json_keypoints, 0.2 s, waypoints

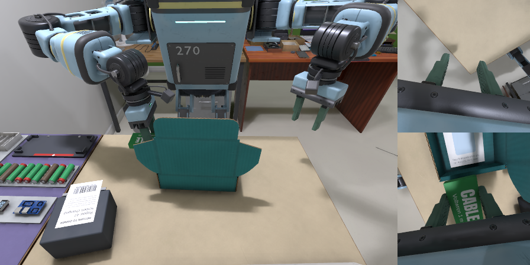R 495 -130 913, 5 14 -99, 100 1 6, 51. L 467 301 962, 0 1 -100, -77 -64 0, 50. Base. Camera 949 25 1293, -79 -4 -62, -4 100 -1
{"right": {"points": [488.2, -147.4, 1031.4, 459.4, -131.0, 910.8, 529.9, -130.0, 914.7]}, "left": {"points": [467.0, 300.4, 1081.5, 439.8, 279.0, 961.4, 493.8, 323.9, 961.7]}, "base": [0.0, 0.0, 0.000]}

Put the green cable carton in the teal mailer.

{"right": {"points": [490.8, -93.3, 1031.4, 467.2, -76.3, 911.0, 527.8, -76.6, 914.4]}, "left": {"points": [467.2, 300.5, 1081.2, 440.0, 279.0, 961.0, 494.0, 324.0, 961.3]}, "base": [-0.1, 0.0, 0.000]}
